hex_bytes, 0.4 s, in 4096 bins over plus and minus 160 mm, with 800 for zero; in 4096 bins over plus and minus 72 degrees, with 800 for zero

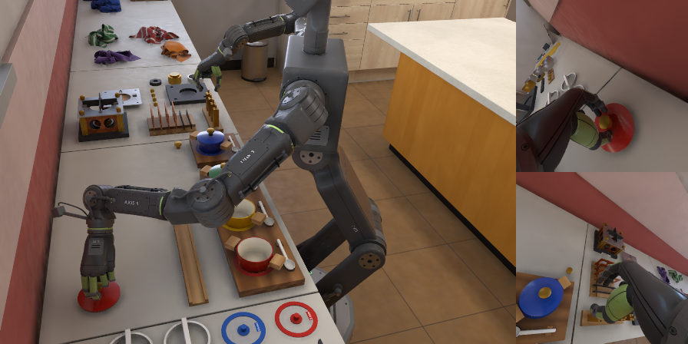R -154 707 1590, 1 100 0, -100 1 10, 42, tips 15 18 124, 23 75 125, 6 76 125, -10 40 66, -22 39 60. L -363 892 784, 0 100 0, -6 0 100, 35, tips 15 -22 124, 24 -71 126, 6 -72 125, -10 -40 66, -21 -39 60. Base. Camera 936, 2 56 83, 100 -4 0

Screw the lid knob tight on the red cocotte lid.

8008008008008008008F880080080080080080080080080080080080080080080081A81E7E8800800800ED57FE79E7FB7F48697F480086E803800800800800800800800800800
